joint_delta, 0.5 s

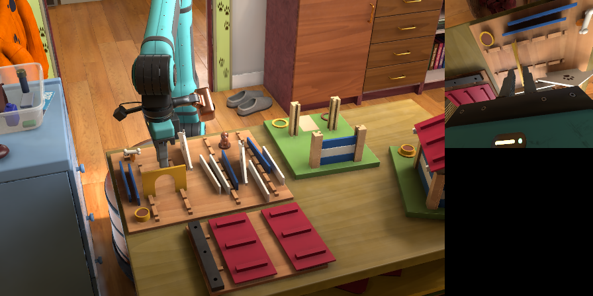R joints 29 -2 104 0 78 -109, 559 -278 117, 0 1 -100, -98 18 1, 17. Camera 1525 -630 839, -73 39 -56, 47 88 -1

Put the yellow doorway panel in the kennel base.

R498500504498496502500
